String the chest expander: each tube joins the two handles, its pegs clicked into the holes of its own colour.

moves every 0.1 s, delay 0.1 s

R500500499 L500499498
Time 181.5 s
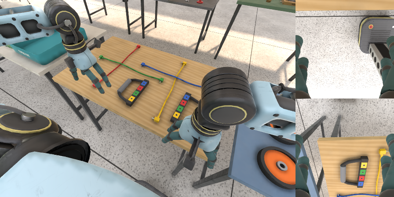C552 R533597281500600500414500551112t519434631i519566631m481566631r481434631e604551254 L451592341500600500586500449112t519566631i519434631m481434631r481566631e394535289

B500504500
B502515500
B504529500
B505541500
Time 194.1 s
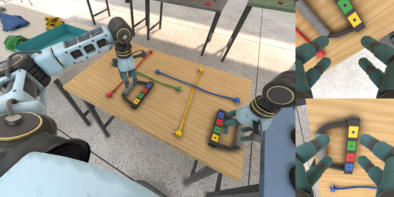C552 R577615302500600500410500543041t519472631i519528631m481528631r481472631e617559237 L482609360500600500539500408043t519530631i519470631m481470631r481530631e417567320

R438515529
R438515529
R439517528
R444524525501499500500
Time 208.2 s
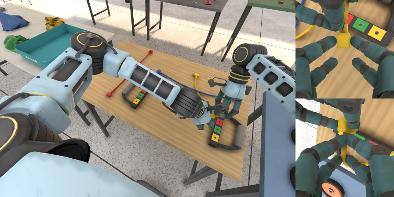C552 R577615319489591461517540590000t519498630i519506633m481508633r481489633e590560263 L563621318559577524503527404017t519514631i519481631m481482631r481519631e463557332

Lt500501500i500499500m500504501r500496501
Lm500504501r500496501
Lm500504500r500496500
Lm500505500r500495500
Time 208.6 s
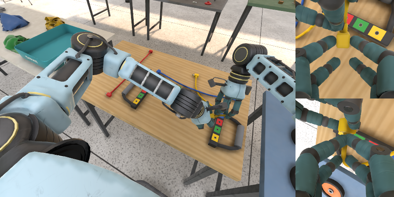C552 R577615319489591461517540590000t519498630i519506633m481508633r481489633e590560264 L563622318559577524503527404017t519514631i519481631m481487631r481514631e463558332

Lm500505500r500494500
Lm500505500r500495500
Lm500505500r500495500
Lt500491497i500513496m500512495r500488495
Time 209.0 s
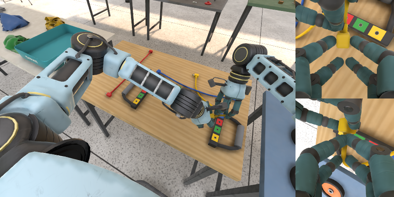C552 R577615319489591461517540590000t519498630i519506633m481508633r481489633e590560264 L563622318559577524503527404018t519514631i519481631m481492631r481508631e463558332

Lt500475486i500536480m500533476r500467476
Lt500493497i500510497m500511495r500489495
Lt500479489i500532482m500531478r500469478
Lt500467477i500547460m500545454r500456454
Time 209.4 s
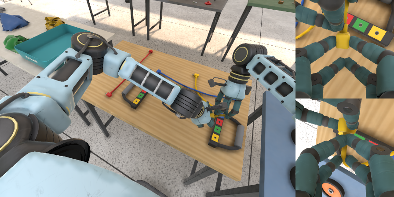C552 R577615319489591461517540590000t519498630i519506633m481508633r481489633e590560264 L563622318559577524503527404012t519511630i519483631m481495630r481505630e463558332

L499499499t500464471i500551450m500547444r500453444
Lt500464472i500550451
Lt500465473m500546445
hold
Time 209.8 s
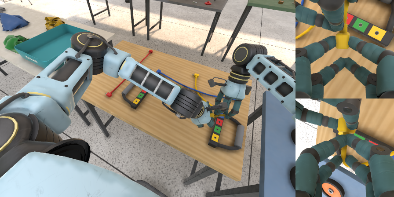C552 R577615319489591461517540590000t519498630i519506633m481508633r481489633e590560264 L563622318559577524503527404010t519510629i519484630m481496630r481504630e463558332

hold
Rt500534469i500449439m500448439r500553442
Rt500520484i500461465m500460465r500541467
Rt500492498i500491490m500490490r500509492
Rt500475501i500522498m500519498r500484498
Rt500477502i500524500m500522498r500481499
Rm500524500r500480500
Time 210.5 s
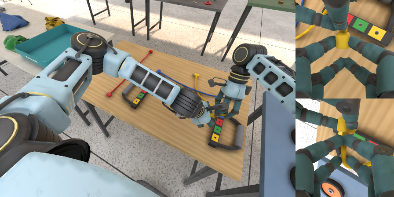C552 R577615319489591461517540590014t519482630i519512630m481515630r481483630e590560264 L563621318559577524503527404010t519510629i519483630m481496630r481504630e463558332

Rr500491500
Rm500503500r500498500
Rm500498500r500502500
R500498499m500496500 Lt500466475i500550450r500454445
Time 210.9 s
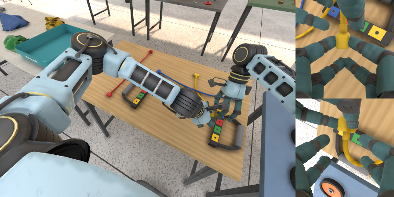C552 R577615319489591461517540590040t519472631i519528631m481532630r481470631e590560264 L563622318559577524503527404010t519510629i519483630m481496630r481504630e463558332

R500493501
R501484505
R502475508 L498499499
R504469508501501499500 L493499502500501501500
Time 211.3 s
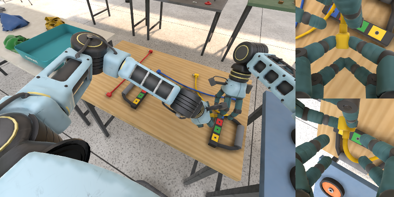C552 R578612320489591461517540590040t519472631i519528631m481529630r481471631e588558265 L563622318559577524503527404010t519510629i519484630m481496630r481505630e462558332

R508470503503502498500 L485499505499501502500
R513480490507504497500e532489482 L473500510498502504500
R518491475510506496500e556492465 L464500514498502505500
R523502459514508495500e571496446 L455501518498503506500
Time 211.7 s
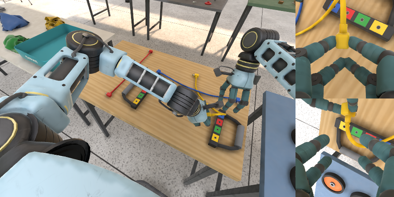C552 R580604321490593464519537591040t519472631i519528631m481529630r481471631e590555264 L559622320558578522502526403010t519510629i519484630m481496630r481505630e459556332

R527508446517510494500 L447502521497504508500
R529513438519511493500 L440502524497504509500e444483492
R529514435520512493500 L435502526496505510500
R525512443517511494500 L434501527496505510500
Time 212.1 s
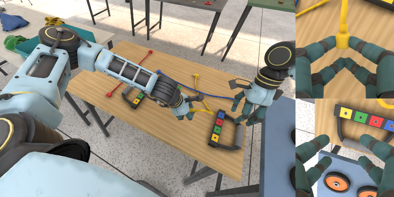C552 R588606308494598482530519593041t519472631i519528631m481529630r481471631e612554243 L543623327553583518496523403010t519510629i519484630m481496630r481505630e443553332

R517509458513508495500 L433502527496505510500
R510506475507505497500 L434502527496504510500
R504503488 L434502528496504510500
L434503528496505510500i500550449
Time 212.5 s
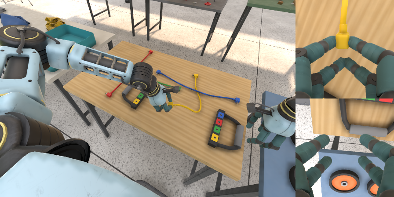C552 R595610294500600500540500592041t519472631i519528631m481529630r481471631e623556222 L521623336545589512488519402010t519510629i519484630m481496630r481505630e424550326

L434502527496505510500
L434502526496505510500
L434502526497505510500
L440503524497504510500
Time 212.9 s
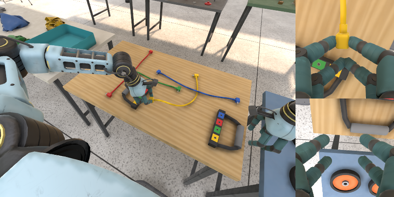C552 R596610292500600500541500591041t519472631i519528631m481529630r481471631e623556220 L500624345536593505482513403010t519510629i519484630m481496630r481505630e411552317

L451505520497503508500
L466505513498502506500
L481503507
hold
